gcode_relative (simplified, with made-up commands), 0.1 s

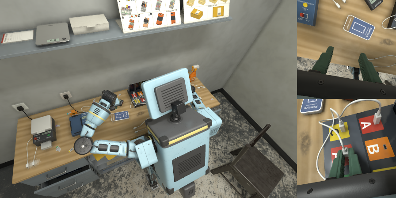R 627 -17 865, 0 71 -70, 100 -1 -1, 10. L 433 338 1102, 25 0 -97, 0 -100 0, 55. Base. Camera -227 400 2036, 54 -30 -78, -41 -91 6

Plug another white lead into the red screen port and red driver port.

T1 G91 G1 X0.3 Y1.1 Z-2.4 A0.0 B0.0 C0.0 S0.4
